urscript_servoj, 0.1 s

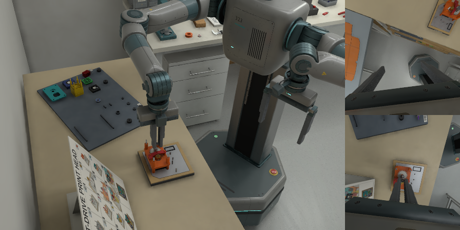R joints 94 9 -96 74 -84 86 3, 674 17 108, -1 -1 -100, -88 47 0, 12. L joints 110 66 -88 125 109 -102 61, 454 347 251, 0 0 -100, 0 -100 0, 128. Torso joints 645. Base. Camera 1342 647 1043, -58 -49 -66, -67 74 4
servoj([1.6465, 0.1539, -1.6740, 1.2903, -1.4736, 1.5087, 0.0514]) # right
rq_move(232) # right
servoj([1.9195, 1.1461, -1.5305, 2.1734, 1.8954, -1.7806, 1.0659]) # left
rq_move(0) # left
set_torso([0.645])
set_base([0.000, 0.000, 0.0000])

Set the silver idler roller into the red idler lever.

servoj([1.6438, 0.1506, -1.6753, 1.2869, -1.4754, 1.5068, 0.0512]) # right
rq_move(255) # right
set_base([0.000, 0.000, -0.0002])
